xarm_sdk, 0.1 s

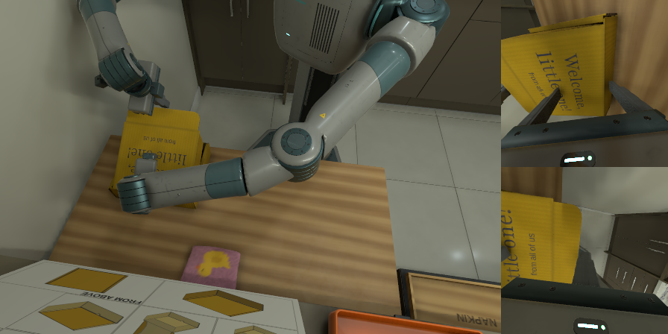R 493 -256 183, -41 -24 -88, -77 -42 48, 0. L 675 -147 91, -30 -54 -78, 70 43 -57, 121. Base. Camera 814 342 835, -41 -33 -85, -63 77 1
right.set_servo_cartesian([492.6, -255.7, 183.1, 151.6, -0.7, -60.7])
right.set_gripper_position(0)
left.set_servo_cartesian([675.3, -147.1, 90.8, -144.2, 14.7, 131.7])
left.set_gripper_position(801)
base.move(0.0, 0.0, 0.0)

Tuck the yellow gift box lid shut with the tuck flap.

right.set_servo_cartesian([492.5, -253.5, 183.4, 150.2, -0.2, -58.5])
left.set_servo_cartesian([675.5, -147.5, 90.1, -144.3, 14.7, 131.6])
left.set_gripper_position(800)
base.move(0.1, 0.0, 0.0)
